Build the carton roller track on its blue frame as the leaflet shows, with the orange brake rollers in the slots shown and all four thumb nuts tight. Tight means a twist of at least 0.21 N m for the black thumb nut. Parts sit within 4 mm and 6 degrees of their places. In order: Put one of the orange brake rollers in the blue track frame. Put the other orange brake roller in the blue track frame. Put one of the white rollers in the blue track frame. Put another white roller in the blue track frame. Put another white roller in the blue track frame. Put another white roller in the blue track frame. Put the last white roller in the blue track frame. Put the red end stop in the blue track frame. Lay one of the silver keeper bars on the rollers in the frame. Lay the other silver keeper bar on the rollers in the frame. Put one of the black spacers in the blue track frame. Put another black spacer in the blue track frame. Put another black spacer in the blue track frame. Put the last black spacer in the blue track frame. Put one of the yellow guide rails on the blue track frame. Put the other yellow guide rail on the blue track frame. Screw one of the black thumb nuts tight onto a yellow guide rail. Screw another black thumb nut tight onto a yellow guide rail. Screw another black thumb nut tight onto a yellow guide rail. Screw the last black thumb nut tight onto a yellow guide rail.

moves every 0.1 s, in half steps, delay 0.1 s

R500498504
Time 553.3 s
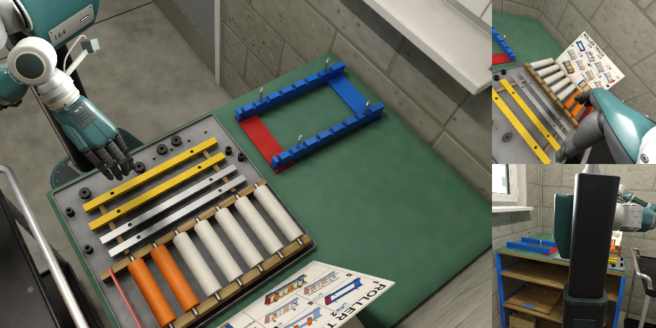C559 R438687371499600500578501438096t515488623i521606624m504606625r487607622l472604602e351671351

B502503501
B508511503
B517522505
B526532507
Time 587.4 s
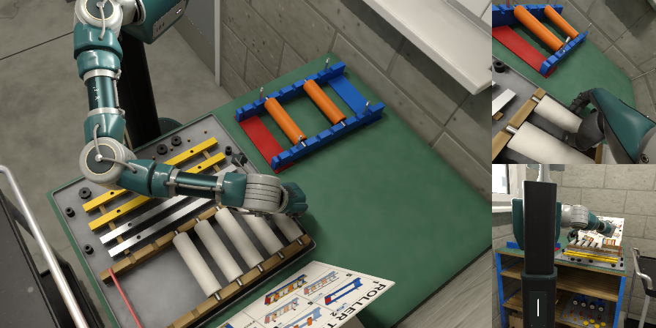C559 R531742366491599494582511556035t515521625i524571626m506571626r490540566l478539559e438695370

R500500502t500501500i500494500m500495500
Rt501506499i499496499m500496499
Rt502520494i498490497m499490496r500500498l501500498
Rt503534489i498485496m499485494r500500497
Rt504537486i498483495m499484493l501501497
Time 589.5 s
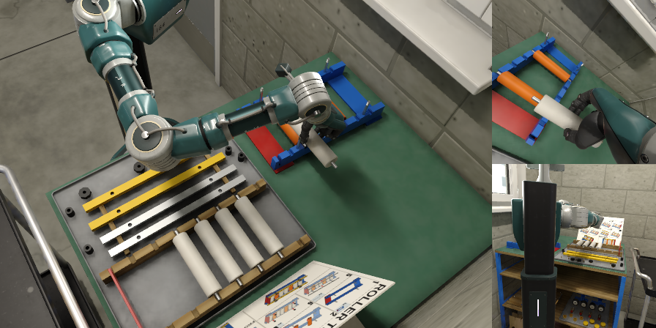C559 R553715409484598491582519554031t515523624i524569625m507569625r490543556l478542551e466683378

R549498602498502504500
R547498602496502504500
R547498604
R549498602498500502500e567484565
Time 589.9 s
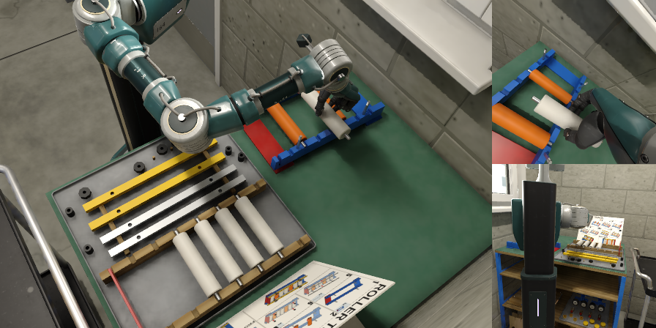C559 R565715433481597489582522553031t515523624i524569625m507569625r490543556l478542551e481681389

R549498602498502504500e567482573
R547502602496502504500e566482581
R547510602496502504500e562482587
R540532585498500504500e543482571
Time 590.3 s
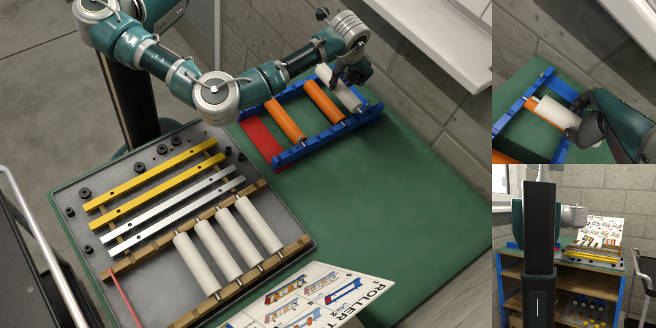C559 R574716451477596487582526551031t515523624i524569625m507569625r490543556l478542551e495677405

R526566558e523492544
R512578529e512512523
R503568508
R498544500
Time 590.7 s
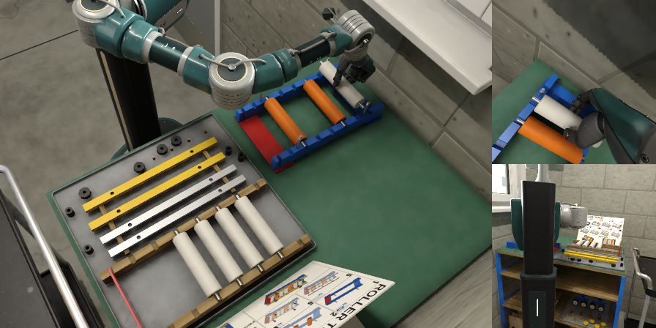C559 R578731459476596486581528551031t515523624i524569625m507569625r490543556l478542551e499678412

R498520500
hold
R498498502
hold
hold
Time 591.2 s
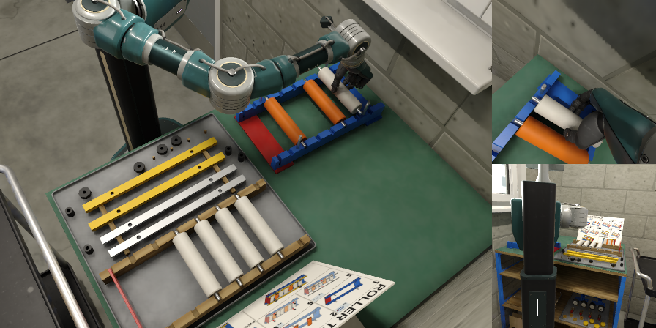C559 R578732459477596486581527551031t515523624i524569625m507569625r490543556l478542551e498680412

hold
R496498500
hold
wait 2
R498514500498504498500t503527491i498487496m498486495
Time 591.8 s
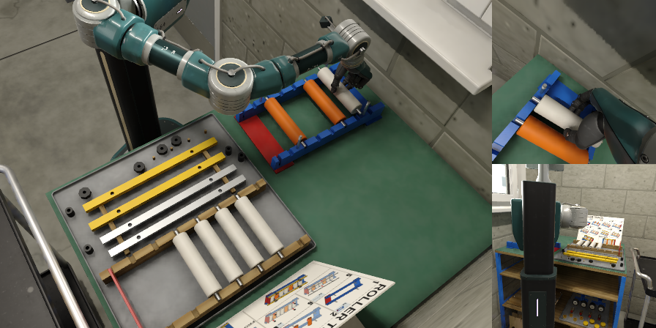C559 R578732459477596486581527551031t515523624i524569625m507569625r490543556l478542551e498680411

R498528500t502523494i499489497m498488496
R498530500498502500500t502519495i499491498m499490497
R498524500t501514497i499493499m500493498
R500514504498502500500t500505499i500498499m500498499
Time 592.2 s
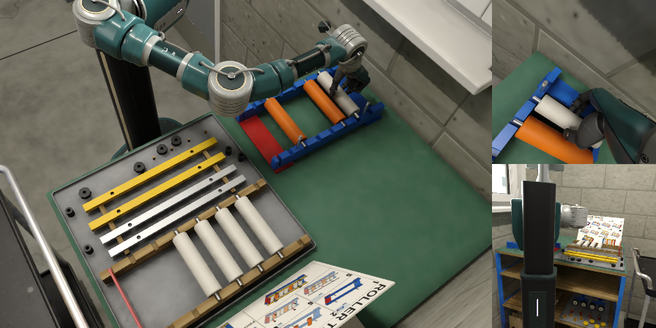C559 R577738459477596485582527550032t515523624i524570626m506570626r490543556l478542551e498683412

R502506504t501500500i500501500m500500499
Rt501499500m500501500
R500500502500498498500t501499500i500502500m500502500
Rt500498500i500503500m500503500
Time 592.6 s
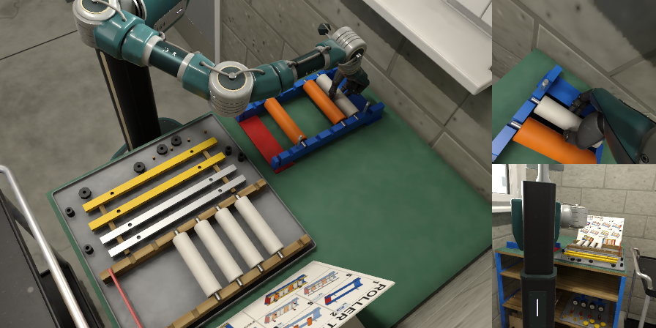C559 R578739459477596485583527549035t515521624i524571626m506571625r490543556l478542551e498683412

Rt500496500i500504500m500504500r500499501l500499501
Rt500497500r500499502
Rr500498506l501498505
R498496500r500499504l501499504
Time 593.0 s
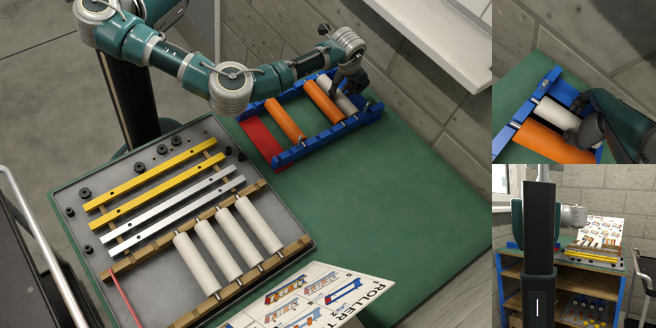C559 R578739459478596485583527549041t515519624i524575626m506575625r490542558l478540553e498683412

R498474500r500499507l501498504
R496446500l500499504
R492418493t501500500r500499504e497454488
R486406479
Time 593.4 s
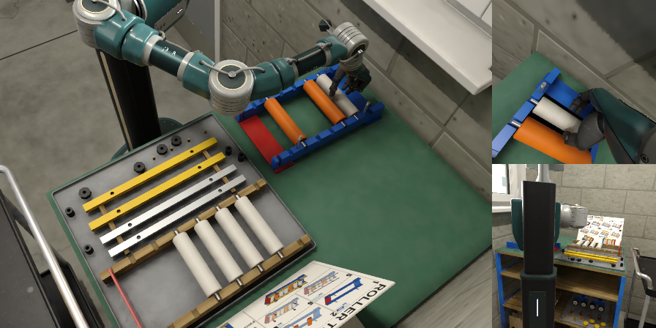C559 R578732459478596485583527549042t515518624i524575626m506575625r490541565l479538558e498678411

R470424450502500498500t500501500l500501501
R451458424
R443484406504498498500
R441494401504498496500e430508415
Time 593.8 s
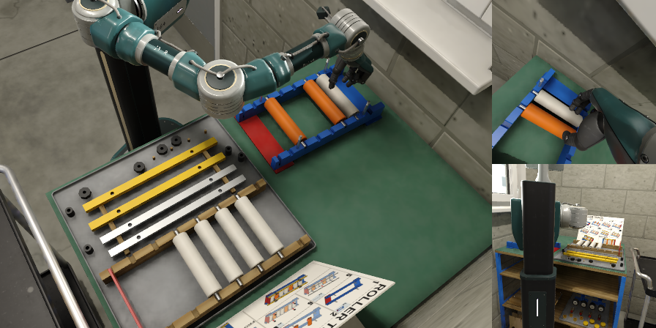C559 R571718446479597486583525550042t515518624i524575626m506575625r490540566l478539559e488674396

R443498404502498496500e427504423
R443498406502498498500
R445500406502498498500
R445502404502498496500
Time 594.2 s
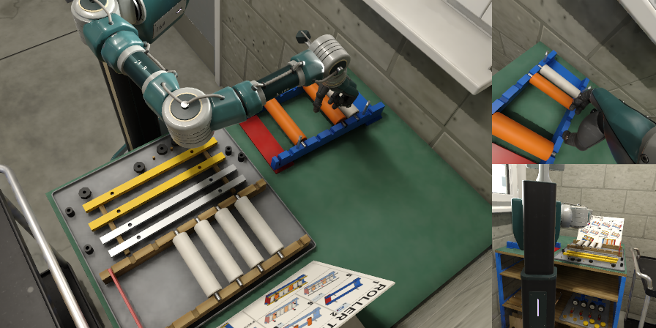C559 R557718423483598488583521552041t515518624i524575626m506575625r490540566l478539559e472676381

R445500406502498496500
R443500406502498498500e425506458
R443500406502498498500e426506465
R445498406502498498500e422502468
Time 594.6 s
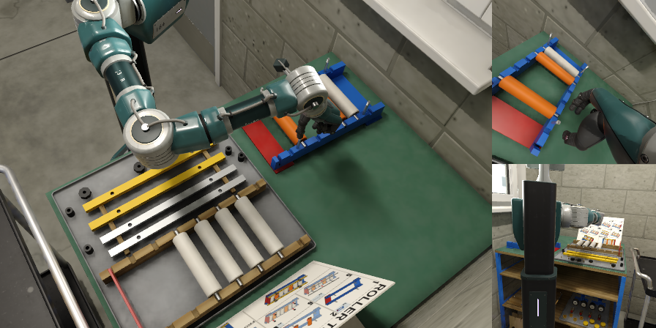C559 R546719405485598490583518553041t515518624i524575626m506575625r490540566l478539559e455678372

R445498406504500496500
R445498406504500496500
R443500404502498498500
R443500406502498498500
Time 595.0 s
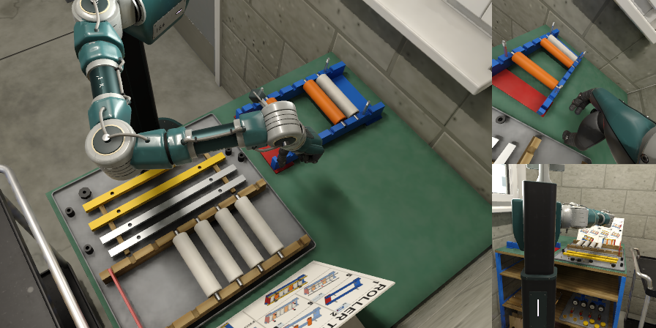C559 R533718381488599493583514555041t515518624i524575626m506575625r490540566l478539559e439680367

R445500406502498496500
R445506408502498496500e448502494
R452530418e460506497
R462556437500500498500e474516498
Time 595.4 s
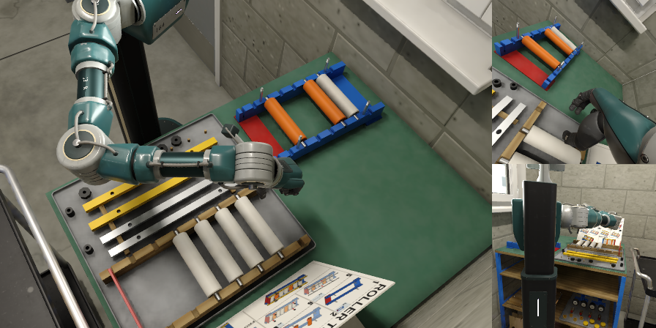C559 R521721362491599495582511556041t515518624i524575626m506575625r490540566l478539559e429680366

R479564464
R493552487500500500500
R500530502
hold
